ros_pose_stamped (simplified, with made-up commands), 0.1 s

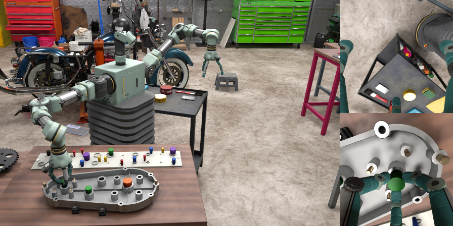R 303 -695 1070, 0 0 -100, -95 31 0, 23, tips 0 -19 146, 16 10 146, -18 10 146. L 413 434 1300, 0 0 -100, 0 -100 0, 142, tips 0 82 147, 71 -41 147, -71 -41 147. Base. Camera 1284 -1331 1909, -50 75 -42, 83 56 1
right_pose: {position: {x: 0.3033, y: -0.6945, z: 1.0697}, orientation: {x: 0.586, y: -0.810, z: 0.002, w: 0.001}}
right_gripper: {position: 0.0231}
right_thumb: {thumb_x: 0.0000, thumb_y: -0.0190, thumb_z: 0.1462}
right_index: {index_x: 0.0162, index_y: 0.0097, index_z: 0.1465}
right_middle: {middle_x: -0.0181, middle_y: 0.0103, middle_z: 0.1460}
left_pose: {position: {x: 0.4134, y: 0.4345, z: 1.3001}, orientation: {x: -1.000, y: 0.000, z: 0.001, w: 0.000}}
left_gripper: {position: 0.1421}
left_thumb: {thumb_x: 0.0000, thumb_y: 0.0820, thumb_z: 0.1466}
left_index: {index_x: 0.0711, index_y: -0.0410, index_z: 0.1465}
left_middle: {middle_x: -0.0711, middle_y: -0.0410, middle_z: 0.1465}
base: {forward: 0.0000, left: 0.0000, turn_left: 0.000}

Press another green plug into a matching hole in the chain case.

right_pose: {position: {x: 0.3031, y: -0.6946, z: 1.0667}, orientation: {x: 0.586, y: -0.810, z: 0.002, w: 0.001}}
right_gripper: {position: 0.0083}
right_thumb: {thumb_x: 0.0000, thumb_y: -0.0111, thumb_z: 0.1428}
right_index: {index_x: 0.0067, index_y: 0.0037, index_z: 0.1415}
right_middle: {middle_x: -0.0087, middle_y: 0.0044, middle_z: 0.1417}
left_pose: {position: {x: 0.4132, y: 0.4346, z: 1.3001}, orientation: {x: -1.000, y: 0.000, z: 0.001, w: 0.000}}
base: {forward: -0.0002, left: 0.0001, turn_left: 0.000}
